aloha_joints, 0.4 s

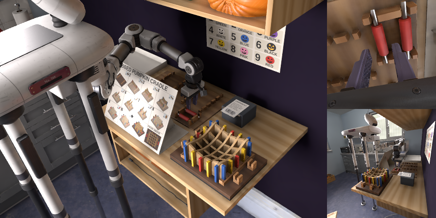R joints -25 100 96 120 84 88 -1, 586 -208 83, 1 14 -99, -100 6 0, 32. Torso joints 676. Base. Camera -325 -1027 1034, 52 59 -62, 68 -72 -11
[-0.435, 1.737, 1.673, 2.101, 1.473, 1.537, -0.015, 0.29, 0.676, 0.000, 0.000, 0.000]

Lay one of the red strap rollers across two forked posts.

[-0.438, 1.719, 1.707, 2.104, 1.507, 1.517, -0.005, 0.29, 0.676, 0.000, 0.000, 0.000]
